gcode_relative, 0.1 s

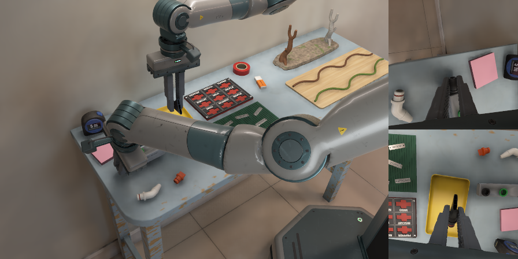R 656 -113 917, 0 5 -100, 85 53 3, 16. L 787 46 833, 25 -31 -92, 58 -71 39, 16. Camera 561 657 1573, 4 -72 -70, -100 -6 1

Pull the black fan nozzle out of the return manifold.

T1 G91 G1 X-0.8 Y-5.4 Z-10.5 A-2.8 B-1.9 C3.9 S0.0
T2 G91 G1 X0.1 Y0.0 Z-2.4 A0.0 B0.0 C0.0 S0.0
